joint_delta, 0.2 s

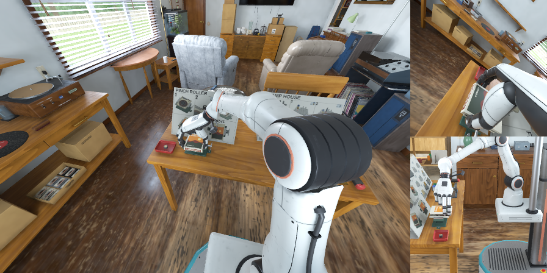R joints -24 17 98 23 64 -105, 528 345 100, 2 -2 -100, 0 100 -2, 95, tips 21 7 176, 34 124 178, 9 124 178, -14 60 79, -31 59 72. Torso joints 367. Camera 22 175 658, 71 15 -69, 21 -98 0

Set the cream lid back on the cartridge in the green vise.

R500503506509490496485t501519500i499492500m500490499r500500500l501500500
